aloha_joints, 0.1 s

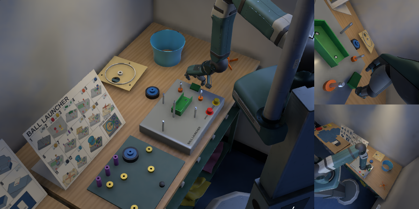R joints -17 70 114 -46 -27, 513 139 948, 21 -22 -95, 78 63 2, 37, tips 15 11 124, 15 82 125, 7 44 74. Torso joints 941. Base. Camera -683 785 2249, 63 -24 -74, -35 -94 0
[-0.303, 1.225, 1.984, -0.796, -0.475, 0.38, 0.015, 0.011, 0.124, 0.015, 0.082, 0.125, 0.007, 0.044, 0.074, 0.941, 0.000, 0.000, 0.000]

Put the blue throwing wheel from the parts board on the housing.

[-0.356, 1.150, 2.030, -0.759, -0.466, 0.32, 0.015, 0.015, 0.124, 0.015, 0.078, 0.125, 0.007, 0.044, 0.074, 0.941, 0.000, 0.000, 0.000]
